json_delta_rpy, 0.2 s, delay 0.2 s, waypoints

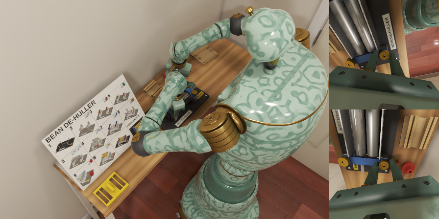R 437 -71 86, 0 0 -100, 95 32 0, 31. L 336 77 86, -1 0 -100, -87 50 0, 31. Base. Camera -138 708 1286, 36 -42 -83, -76 -65 0

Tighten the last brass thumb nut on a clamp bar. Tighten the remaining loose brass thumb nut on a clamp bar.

{"right": {"position": {"x": 0.8, "y": -0.1, "z": 0.0}, "rotation": {"roll": 0.1, "pitch": 0.1, "yaw": 49.5}}, "left": {"position": {"x": -0.4, "y": -0.1, "z": 0.2}, "rotation": {"roll": 0.1, "pitch": 0.0, "yaw": 49.5}}, "base": {"forward": 0.2, "left": 0.1, "turn_left": 0.0}}
